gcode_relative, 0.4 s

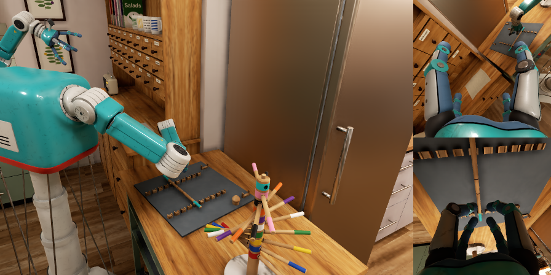R 349 -416 960, 7 -24 -97, 21 -95 25, 27, tips 0 -20 123, 20 0 123, 0 20 123, -20 0 123. L 360 146 1455, 43 -72 -55, -80 -59 14, 126, tips 0 73 123, 73 0 123, 0 -73 123, -73 0 123. Base. Camera -629 -966 1628, 84 36 -41, 40 -91 2

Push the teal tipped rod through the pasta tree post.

T1 G91 G1 X26.4 Y39.4 Z-60.7 A0.7 B9.8 C1.9 S26.8
T2 G91 G1 X0.3 Y0.0 Z-0.1
